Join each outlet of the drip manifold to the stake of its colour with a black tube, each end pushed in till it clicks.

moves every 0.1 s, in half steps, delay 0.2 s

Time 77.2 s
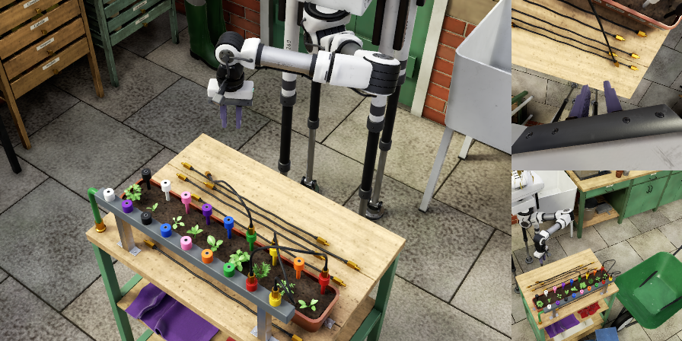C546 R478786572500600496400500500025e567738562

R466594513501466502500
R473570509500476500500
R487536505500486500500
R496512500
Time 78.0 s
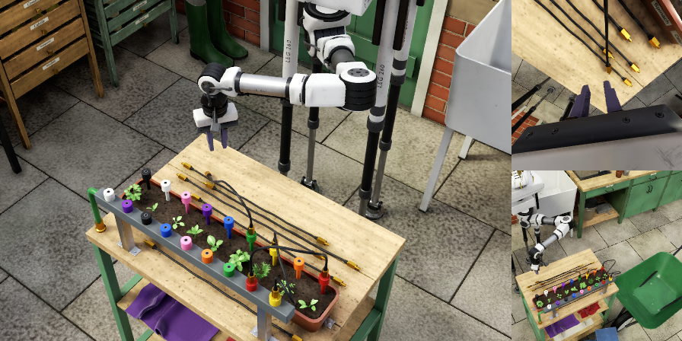C546 R470809576501600498405500470025e558744559

hold
R488516500500498496500
R476534498502492487500
R460558498504488479500
R453570495504484475500
R465576492503486477500
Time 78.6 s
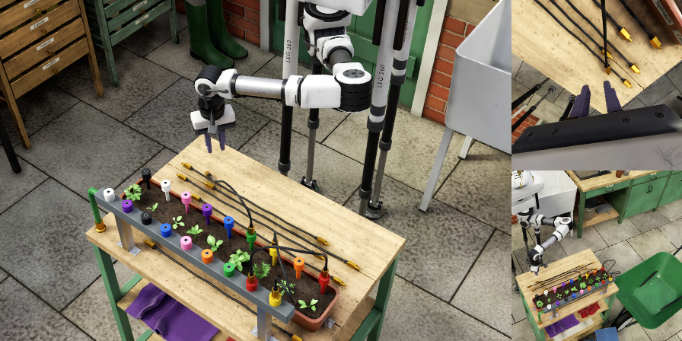C546 R467813576506600499406505467025e549746558

R484570488503490485500
R501554486500496493500
R508538486
R508524491e505518497
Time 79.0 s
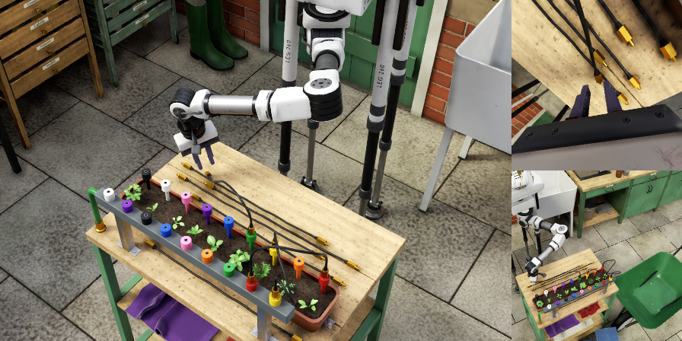C546 R461828574520598502411519460025e536752557

R507516496500500500500
hold
hold
hold
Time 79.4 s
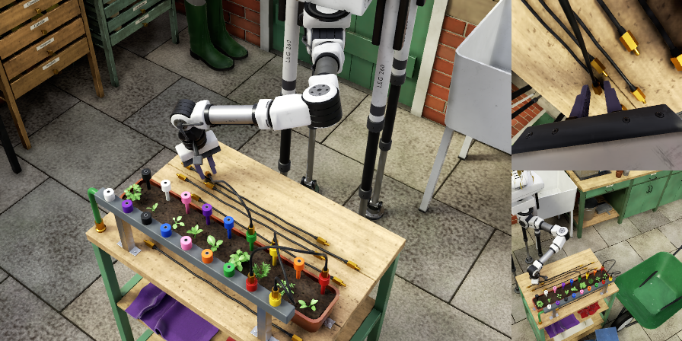C546 R463833572521598502411520460025e537755556

R499500498
hold
hold
hold
R500500500500500500475
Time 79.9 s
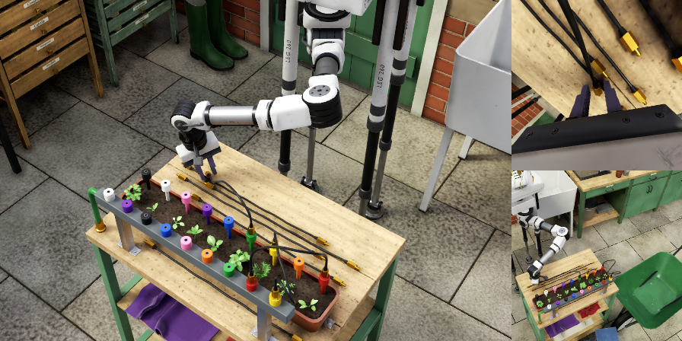C546 R462833572521598502411520460025e537755556

hold
hold
hold
hold
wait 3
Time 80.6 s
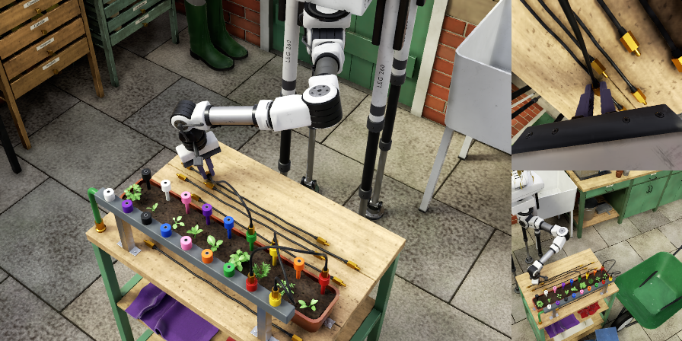C546 R462833572521598502411520459013e537755556

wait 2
R499488503
R496472505
R496450500497502499500
R499432491494504501500
R508412470486510504500
R517400449480514502500
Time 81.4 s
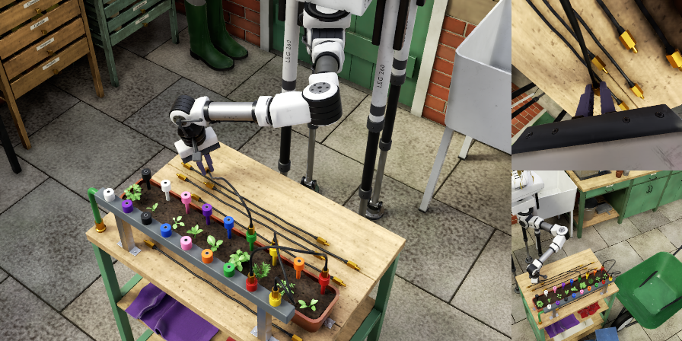C546 R462826572521598501410519460013e538749557

R523392436476518502500
R526390432474520503500
R526388432474520503500e547442521
R523390431473520502500e544472512
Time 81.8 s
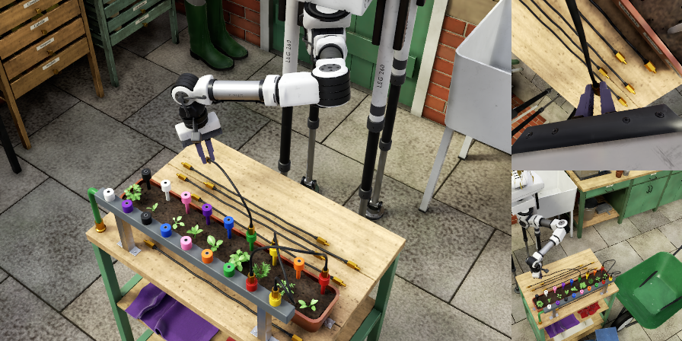C546 R465806562518597485406512467013e546735561

R523394427473518502500e544482509
R523400420474518503500
R523410408474520503500
R523422399474520503500e542502506
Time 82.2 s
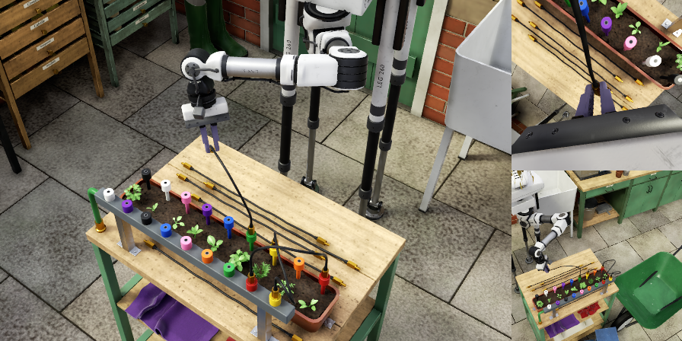C546 R470783548512593466402505479013e555729564

R522430390472520504500e541516499
R522436386472518504500e539510503
R520442382472520504500e533524497
R516454380472520504500e527536491
